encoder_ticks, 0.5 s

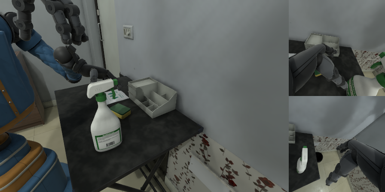R joints 119 23 -80 96 -105 95 -109, 553 -59 1152, 0 0 -100, 100 0 0, 96, tips 17 -13 122, 29 106 123, 6 107 125, -18 107 121. L joints 28 29 -32 135 -2 -97 113, 523 181 921, 57 -48 -66, -56 -82 10, 96, tips 17 13 122, 29 -106 123, 6 -107 125, -13 -40 66. Torso joints 300. Camera 784 -301 1178, -18 86 -48, 98 21 0
3398,2307,1139,3137,859,3128,808,96,17,-13,122,29,106,123,6,107,125,-18,107,121,2365,2374,1687,3588,2027,947,3333,96,17,13,122,29,-106,123,6,-107,125,-13,-40,66,300

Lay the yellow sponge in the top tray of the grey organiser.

3399,2307,1139,3138,860,3129,808,96,17,-13,122,29,106,124,6,107,125,-18,107,121,2489,2367,1667,3510,2117,753,3246,96,17,13,122,29,-107,123,6,-107,124,-13,-40,66,300
